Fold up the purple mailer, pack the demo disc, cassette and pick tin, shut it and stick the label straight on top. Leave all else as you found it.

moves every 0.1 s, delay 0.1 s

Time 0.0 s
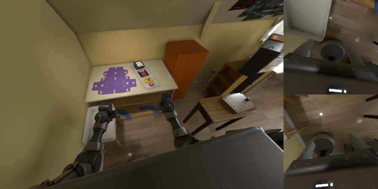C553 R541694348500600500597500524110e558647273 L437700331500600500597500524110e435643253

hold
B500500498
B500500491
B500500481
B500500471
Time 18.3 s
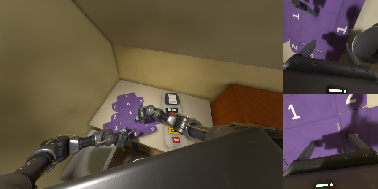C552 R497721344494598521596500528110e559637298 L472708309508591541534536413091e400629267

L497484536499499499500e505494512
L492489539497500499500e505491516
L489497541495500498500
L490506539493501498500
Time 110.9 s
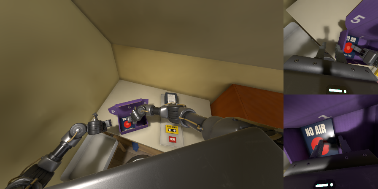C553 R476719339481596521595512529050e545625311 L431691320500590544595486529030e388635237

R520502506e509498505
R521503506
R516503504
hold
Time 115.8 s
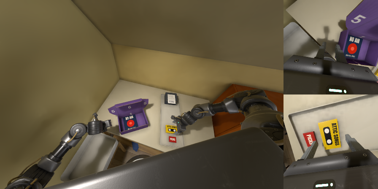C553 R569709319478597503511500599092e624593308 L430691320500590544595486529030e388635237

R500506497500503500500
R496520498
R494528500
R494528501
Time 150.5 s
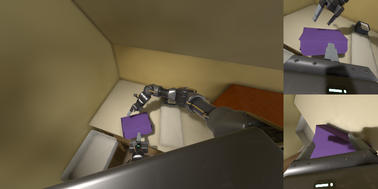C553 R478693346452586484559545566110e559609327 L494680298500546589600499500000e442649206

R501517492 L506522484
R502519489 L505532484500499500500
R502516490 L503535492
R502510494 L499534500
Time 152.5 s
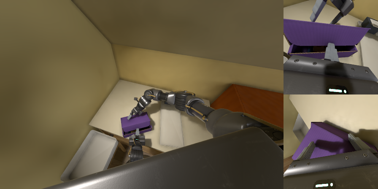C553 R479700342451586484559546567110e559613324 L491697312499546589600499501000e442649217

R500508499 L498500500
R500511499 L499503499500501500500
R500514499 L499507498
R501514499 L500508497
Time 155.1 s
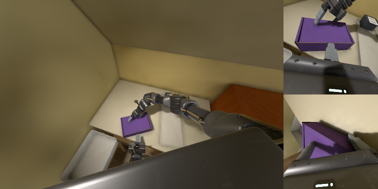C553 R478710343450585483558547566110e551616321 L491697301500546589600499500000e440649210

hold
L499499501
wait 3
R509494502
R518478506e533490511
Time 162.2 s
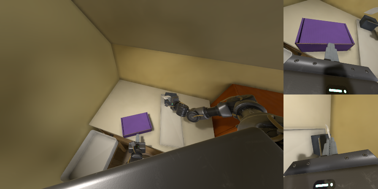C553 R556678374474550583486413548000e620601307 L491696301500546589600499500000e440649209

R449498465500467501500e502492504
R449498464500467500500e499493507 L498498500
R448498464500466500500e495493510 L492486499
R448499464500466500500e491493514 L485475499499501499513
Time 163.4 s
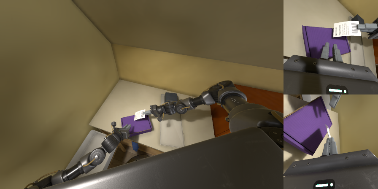C553 R498679334413549497451413499000e598596326 L471686318542561567590461479013e391638231

R472513477500477500500 L482501517489509488500
R489523488500487500500 L491501508
R504529497500495499500 L499501500498502498500
R511529500 L502498499
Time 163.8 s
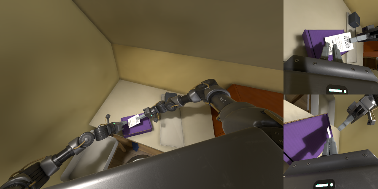C553 R491687328416550477452413489000e586600328 L467687322554562557583450476013e385633238

R512527502500500500500
R509526502
R506523502
R506520502
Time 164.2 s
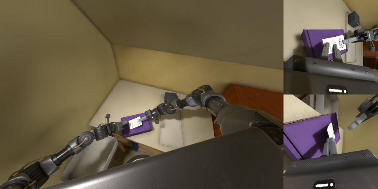C553 R495697329416549477452413489000e583607325 L467686323554562556583450476013e385633238

R504514501 L500501500
R503506500 L501500500
L501499500
hold
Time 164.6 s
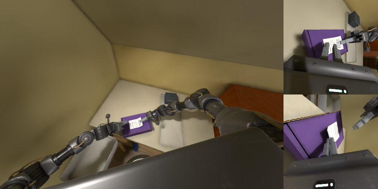C553 R496700329416549477452413489000e582610323 L467686323554562556583450476013e385633239

hold
hold
hold
R500499501 L500501499
hold
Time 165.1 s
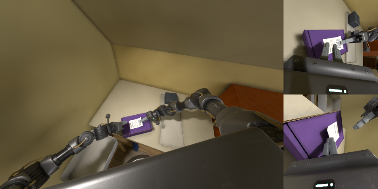C553 R496700329416550477452413489000e583610323 L467686323554562557583450476013e385633238

hold
hold
L511508502
R500501500 L520518504
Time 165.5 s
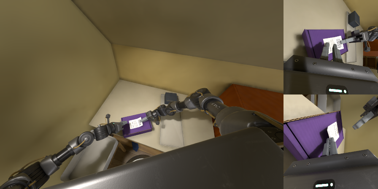C553 R496700330416550477452413489000e583609323 L468687323554562557583450476013e386633239

L527524506e526512510
L524524506
L518520505
L509518501
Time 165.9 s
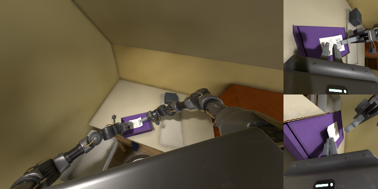C553 R496700329416550477452413489000e582610323 L477696325554562556583450476013e395638242

L503516500
R500499500500500500510 L501514500
R500498500 L502508501
R500498500 L501503500
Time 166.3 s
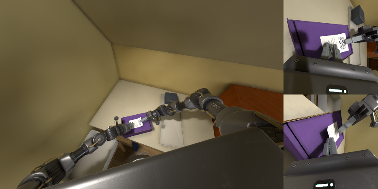C553 R496700330416550477451413489001e583609324 L478701325554562557583450476013e398639242

hold
R502498501
R508494502e506492504
R515489504e512486505
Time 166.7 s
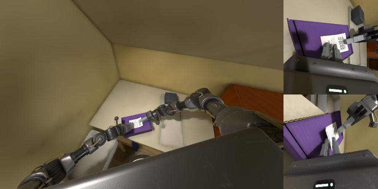C553 R497699330416550477452413489010e583608324 L478701325554562557583450476013e398639242

R520484504
R521480506 L500501500
R524472506e531477503 L501497500500499502500
R527463508500500500540 L502492501502497504500
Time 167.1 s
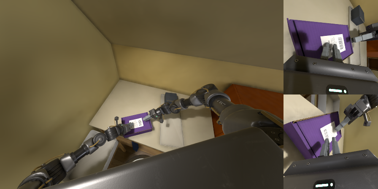C553 R505692332416550478452413489010e592601326 L478701325553562557583450476013e398639242

R532458508500500500540 L505493502506493510500
R532459507500499500540 L507498502509489516500
R530462506499499500540e534470494 L510502501512486521500
R526466506499500501540 L510502502513484524500
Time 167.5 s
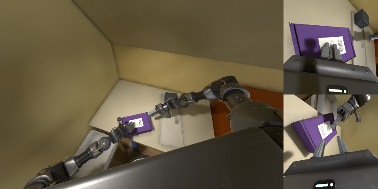C553 R517676335416550477451413488054e606587326 L480699326534564569593469483013e407643238

R517479504500500501540 L510502501513484524500
R507491502500500500540 L508502500511485521500e561509503
R500499500500499500527 L504507499508489515500e546504504
L501511500505494509500
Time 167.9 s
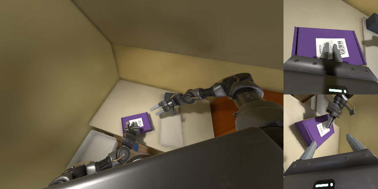C553 R521670336416550478452413489110e611584324 L483701327504558581600496498013e427647238

L499510500
L500503500
R500499500 L501498499
L506493501
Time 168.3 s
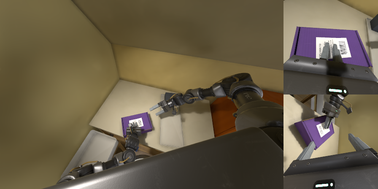C553 R521670336416550477452413488110e611584324 L484702327500556583600500500013e431647238

L521491507
L534494509
L529503507
L515511502
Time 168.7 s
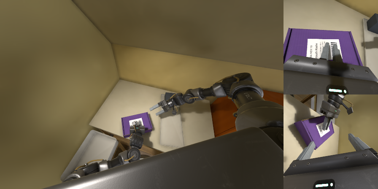C553 R521670336416550477452413488110e611584324 L494700329500556583600500500013e440647240

L503511500
hold
hold
R499502501 L498505500
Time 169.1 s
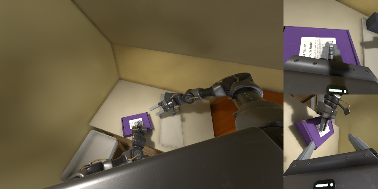C553 R521670336416550477452413488110e611584324 L495702330500556583600500500013e443647241

hold
R501500501 L499503500
hold
hold
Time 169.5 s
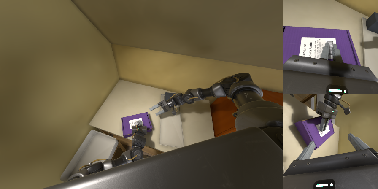C553 R521670336416549477452413488110e611584324 L494702330500556583600500500013e442647241

hold
R499501500 L499505499
R500500500 L499501499
L495489498e489501501
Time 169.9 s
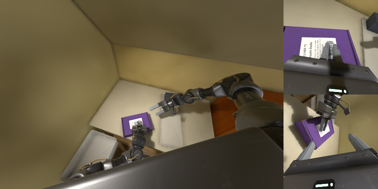C553 R521670336416549477452413488110e611584324 L494702329500556583600500500013e442647241

L488476497499500500540e479501501
L475469493500500499540e466501497
L464472487500500499540e458501491
R499501499 L455476483500500500540e452500487
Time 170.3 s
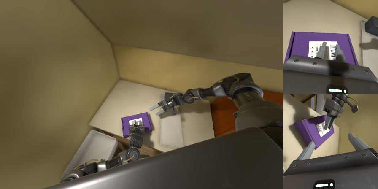C553 R521670336416549477452413488110e611584324 L484691326501556583600499500051e431647239

R500500499 L453476483500500500540e452498486
L453476484500500500540e453496486
L454476485500499500537e455494486
R500500500 L458478485e460492487
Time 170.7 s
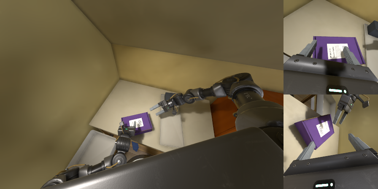C553 R521670336416549477452413488110e611584324 L469683320501557582600499500102e412646234

L463481487
L477488492
L490495497
hold
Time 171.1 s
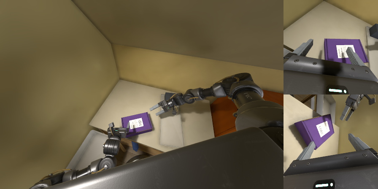C553 R521670336416550477452413488110e612584324 L459678317500557582600499500110e403643231

hold
hold
hold
hold
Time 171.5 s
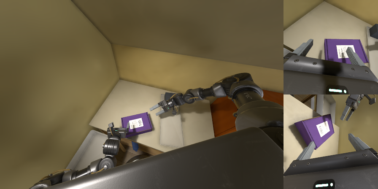C553 R521670336416549477452413488110e611584324 L459678317500557582600499500110e403643230

R499501500 L500501499
L500501500
R500499500 L501500500
hold
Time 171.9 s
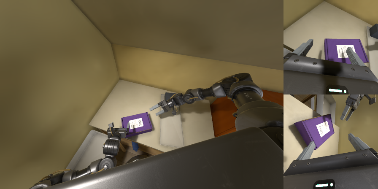C553 R521670336416549477452413488110e611584324 L459678317500557582600499500110e403643230

L500499500
hold
hold
hold
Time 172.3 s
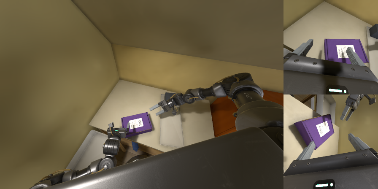C553 R521670336416550477452413488110e611584324 L459678317500557582600499500110e403643230

hold
hold
hold
hold
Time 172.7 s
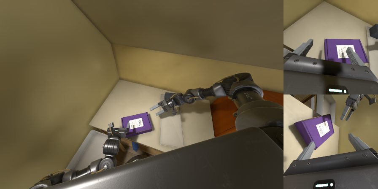C553 R521670336416550477452413488110e611584324 L459678317500557582600499500110e403643230

done
